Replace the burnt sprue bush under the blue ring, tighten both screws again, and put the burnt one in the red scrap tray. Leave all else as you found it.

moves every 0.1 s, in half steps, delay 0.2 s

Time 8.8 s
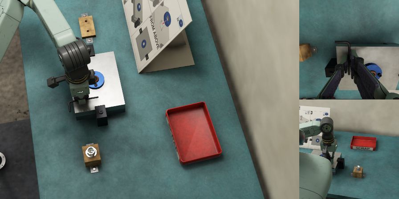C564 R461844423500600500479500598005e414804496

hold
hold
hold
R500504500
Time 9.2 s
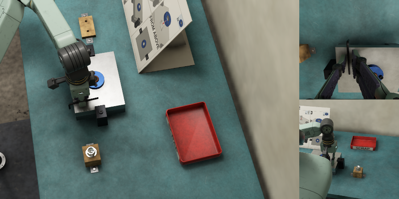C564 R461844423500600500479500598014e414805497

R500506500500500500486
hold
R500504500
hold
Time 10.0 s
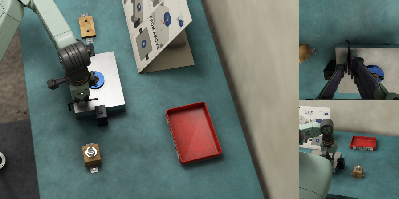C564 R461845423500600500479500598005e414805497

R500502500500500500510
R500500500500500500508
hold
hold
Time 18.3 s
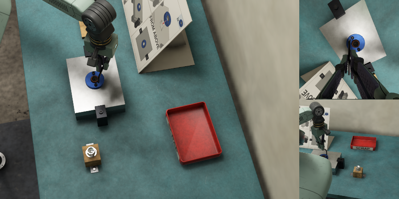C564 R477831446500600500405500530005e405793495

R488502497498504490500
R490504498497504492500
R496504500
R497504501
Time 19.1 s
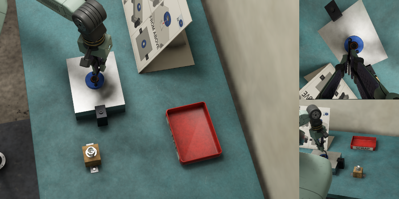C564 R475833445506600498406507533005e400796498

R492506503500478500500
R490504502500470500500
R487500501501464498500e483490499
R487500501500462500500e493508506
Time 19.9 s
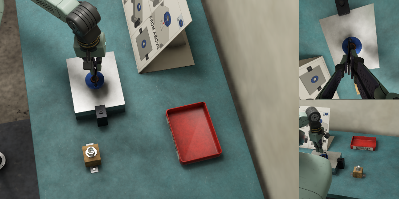C564 R472834446508600500400508504005e397797498

R500500500500502500500
hold
hold
R500502500500500500520
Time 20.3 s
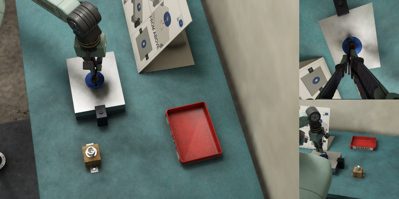C564 R472834446507600500400507506005e398797498

hold
hold
hold
hold
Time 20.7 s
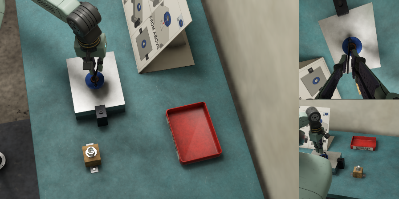C564 R472834446507600500400507506023e398797499

hold
R500498500499500502500
R500486500499500508500
R503478499501500513489
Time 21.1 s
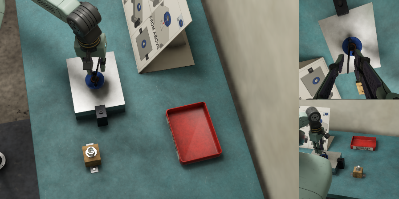C564 R472834446507600500400507506026e398797498

R522486499501500512500
R545498498500500504481
R551508494
R544516489
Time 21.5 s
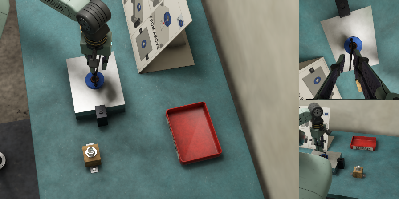C564 R477831446500600500400500506013e405794495

R526530490
R508538497
R500524500
R500508500
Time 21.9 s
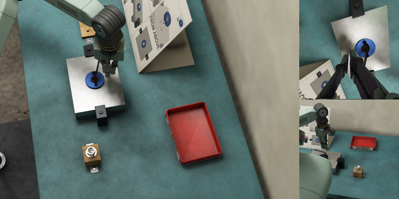C564 R483837444500600500400500506003e411796494

hold
hold
R482500516
R457500529
R422498523500504500500
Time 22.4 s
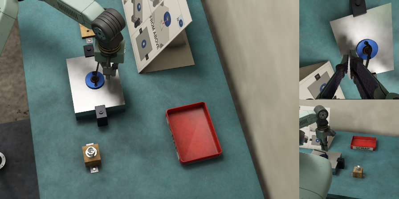C564 R482838445500600500400500506003e409797495

R397498501500508500500
R402500459500510500500
R431500419499512502500e492480492
R479500394501512503500e547462473
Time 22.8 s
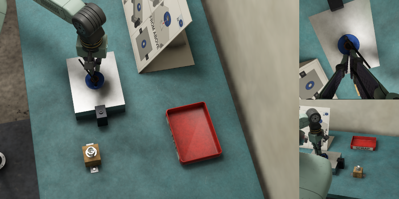C564 R465838447501600500400501510003e394799500

R530500393499514502500e603482465
R576500422499514502500e625510463
R604502463499514502500
R606502518497514501500
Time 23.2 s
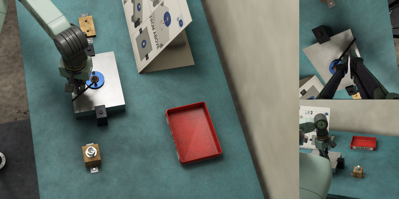C564 R467838424500600501402500521003e412795493

R589500566498514499500
R543500600499514497500e471514522
R494500609501514498500e431510537
R443498591501512498500
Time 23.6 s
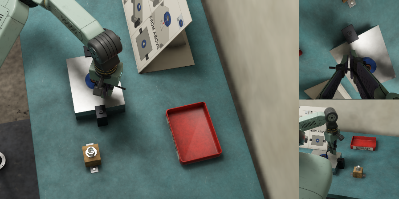C564 R484838436499600499405499531003e418799493

R404500558501512498500
R394500502501514498500
R402500450502514501500
R441500411501514503500
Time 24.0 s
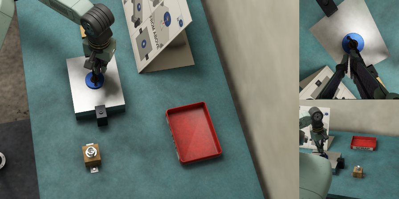C564 R470838448501600500408501539003e398803501

R487500391499514502500e557462470
R538500399499514502500e592460455
R581500424499512502500
R605500474499512502500
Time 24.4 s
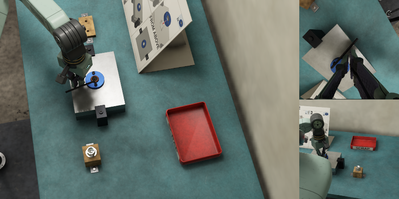C564 R461838429501600500413500549003e408797496

R608500523498514499500
R577500573498514499500
R539500605499514497500
R484500606501514498500
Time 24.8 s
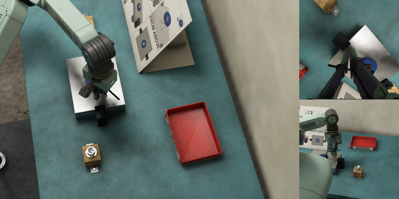C564 R482838428499600500418499557003e420799491

R434500589501514498500
R400500543501514498500e394502536
R391500494500512500500e411488520
R410498441502512501500e460482502
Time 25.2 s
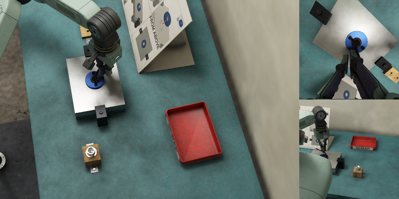C564 R472838448500600499425501567003e402804500

R446500404501514503500e517472486
R498500390501514503500
R547500398499514502500
R587500436497514501500
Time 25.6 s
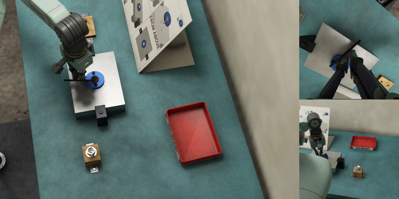C564 R459838434501600501432500573003e403798498

R609500480497514501500
R598500536498512499500
R575502579501512498500
R525502603501514498500e463524530
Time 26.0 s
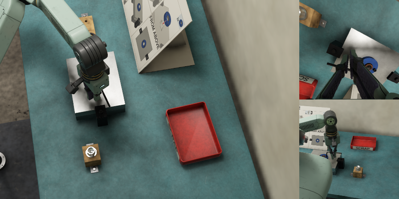C564 R478838425499600500440500580003e421798491

R473500606501514498500
R427498577499512497500
R399498536500514500500e390492532
R395498480502514501500e412468511
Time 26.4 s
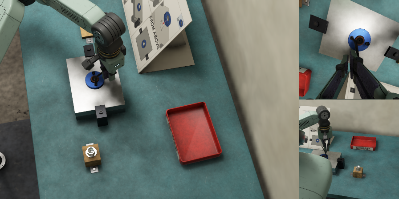C564 R479838446500600500448500585003e407804499

R412498433502512501500e463476499
R457502400499514502500e532482486
R507502390499514502500e586480468
R557500409499512502500
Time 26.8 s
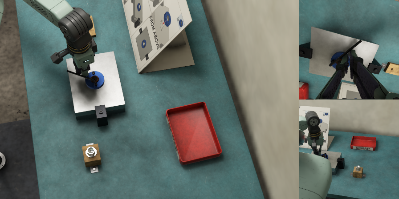C564 R459838439501600500457500590003e399799499

R594500441499512502500
R607500495499510502500
R600500542498508499500
R566500558
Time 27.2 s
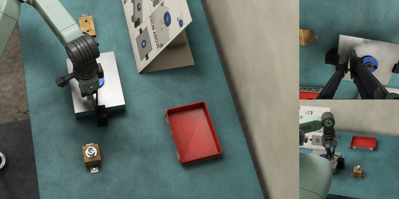C564 R474838423499600501466499594003e419797491

R532502551
R512500536
R505498519
R501494498
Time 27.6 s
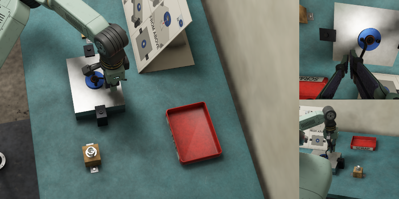C564 R486838435500600499468500595003e420801492

R497486481502500501513
R496468483499500508500
R496454498495500515524e515476480
R489466526494500519500
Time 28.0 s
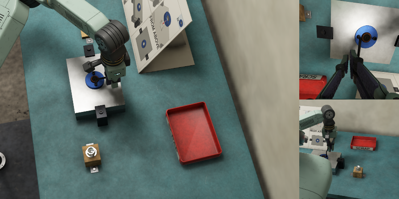C564 R485834433497600499468500595008e422799490

R479488543494500519500
R485500533
R495502511498500504500
hold
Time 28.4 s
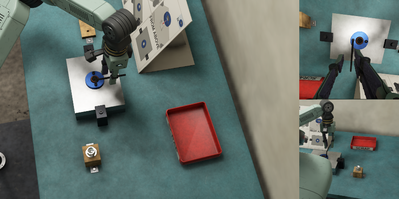C564 R482830439486599495468500595028e421798491

hold
R501514498502506496500
R500526496502510495494
R499528497502508496500
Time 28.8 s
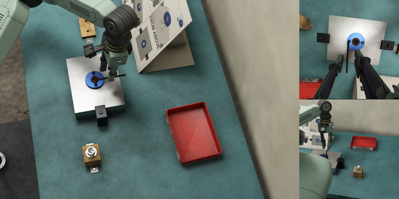C564 R482830439486599495469500595028e421799491

R500520500
R500510500
hold
R500500500
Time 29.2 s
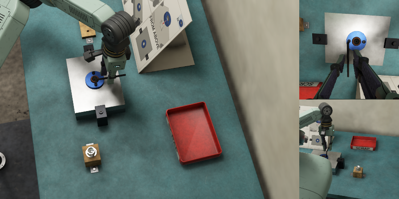C564 R482836439488599497473500596022e420801492

R500500500500500500478
hold
hold
hold
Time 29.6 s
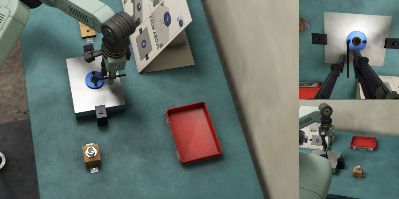C564 R482836439488599497473500596016e420801492

hold
hold
hold
hold
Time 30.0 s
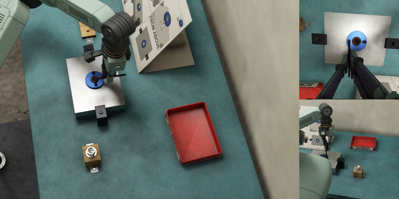C564 R482836439488599497473500596004e420801492

R498498499501500492500
R496498498504498486500
R494496504505484485500
R493498510504466486500
R488498517504444491500e456472507
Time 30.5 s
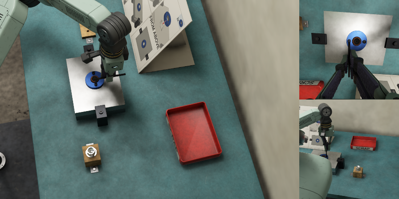C564 R482835439494600499471500596004e417800494

R486500522503428497500e454464501
R481502522500418500500e454466500
R479502519499418502500e465486504
R476500516502416501500e471496507
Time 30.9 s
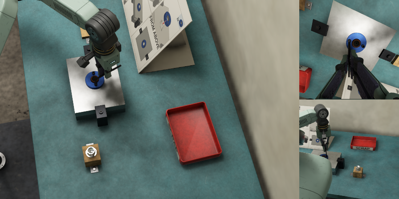C564 R479834442500600500432500573004e407794495

R474500510502418501500e474502508
R471500507500418500500e474500508
R472500503499418502500e477502507
R472500499499416502500e479498504
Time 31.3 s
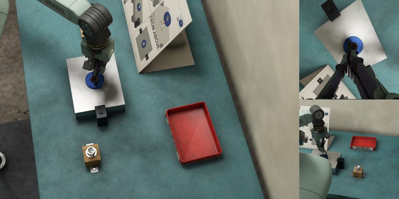C564 R473834445501600500402501519004e400793496

R473500492500416500500e481498503
R473500488500416500500e482494501
R476500485499420502500e492504503
R484500486499438502500e497502501
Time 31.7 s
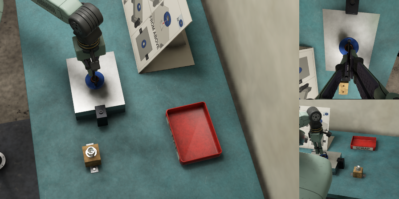C564 R466834444501600500414501449004e395793497

R491500490499458502500
R494500493500478500500
R498502499
hold
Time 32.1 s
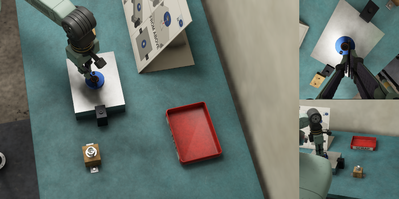C564 R464834442500600500435500424004e394792497

hold
R503500503500510500500
R505500504500518500500
R503496503
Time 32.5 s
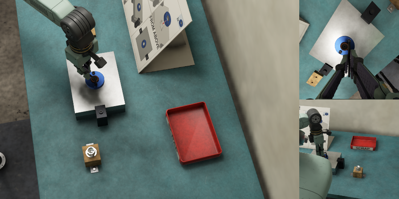C564 R464834442500600500435500424004e394792497

R500488500502504501500
R501484498
R498488504500502500500
R486496531500504500500
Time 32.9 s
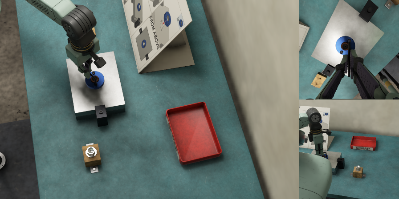C564 R464832443500600500430500429004e395792497

R478504556500508500500
R478506549498508499500
R485504533499504502500
R494502513
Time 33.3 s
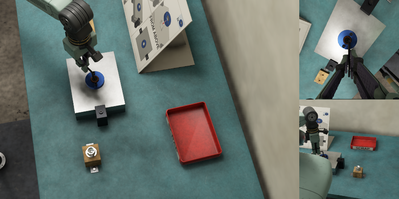C564 R461832451501600499427500432004e388797500

hold
R500500500
hold
R502500501
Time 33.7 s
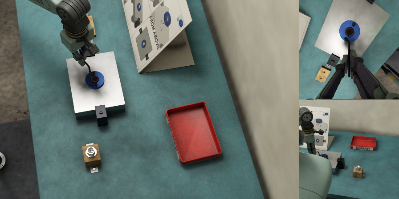C564 R460833453500600500426500432004e388798500

R505502502
R510504502501500498500
R513504501
R510504502
R505504502
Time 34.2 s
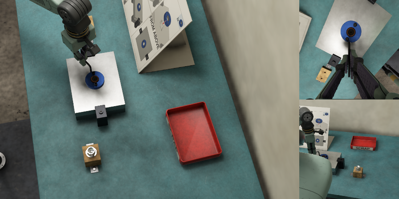C564 R461833453500600500426500432004e389798500

R502504501
R500506500
R500506500
R498506499500494500500
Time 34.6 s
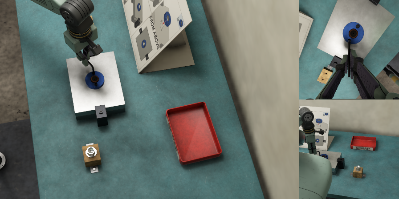C564 R463834454500600500426500432004e389798501

R497506497500488500500
R495506496500478500500
R494504493500470500500
R491502490502462501500
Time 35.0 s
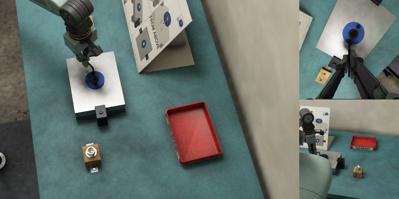C564 R462835453500600500431500428004e388797500

R492502488502462501500
R498504495499482502500
R502504501499504502500
R503504503500510500500
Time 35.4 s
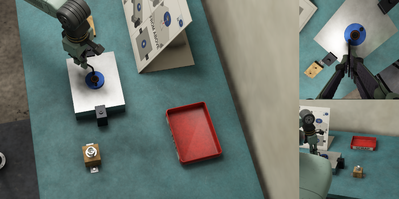C564 R460836451501600501451501413004e386793499

hold
hold
R500500500500500500500
hold
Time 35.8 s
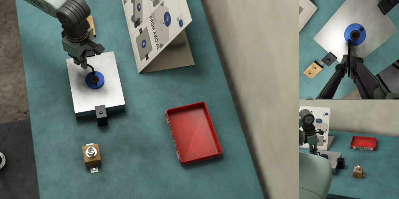C564 R461836452501600500448500415004e386794499

hold
hold
R500500500500500500520
hold
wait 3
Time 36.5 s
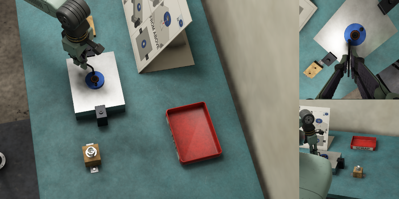C564 R461836452501600500448501415014e386794499

hold
hold
R500486500499500502500
R502468501501500503489
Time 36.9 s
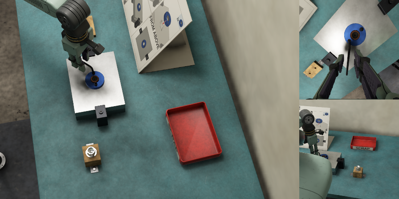C564 R461836452501600500448501415026e386794499

R509474515
R516490533500500500483
R525506542
R531516538
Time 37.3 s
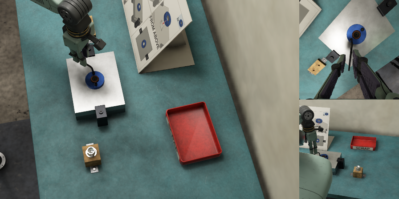C564 R463831456500600500448500415006e387793498

R523528521
R510538507
R502528501
hold
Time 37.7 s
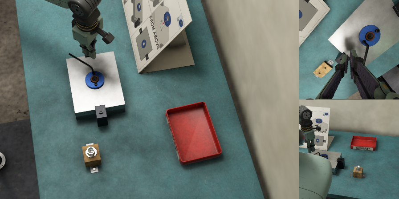C564 R467837460500600500448500415005e389797500

hold
R477500492
R454500475
R444498443500504500500
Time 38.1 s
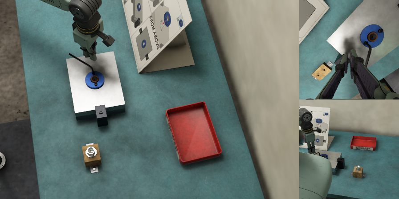C564 R464838459500600500448500415005e387797500

R452500411500508500500
R492502394499510502500e554480487
R539500397499512502500e610494483
R583500430499514502500e624502476
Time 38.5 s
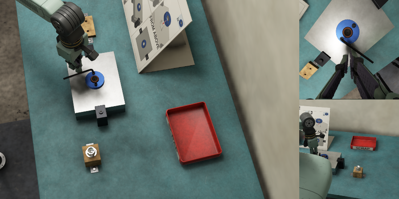C564 R457838443501600501444501417005e388794499

R606502472497514501500
R603500528498514499500
R582500576501514498500
R533500604499512497500
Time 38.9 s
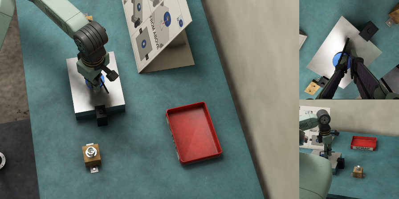C564 R477838436499600500435499424005e410795494

R481500612499512497500e430514530
R433500588501514498500e399508532
R400500548503514499500
R395500491502514501500
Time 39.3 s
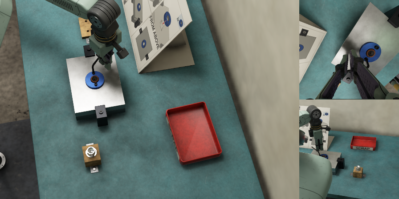C564 R472838458500600500427500431005e398799500

R405498443500514500500
R445500406499514502500
R496500391501514503500e568480484
R550502406501514503500e610482474
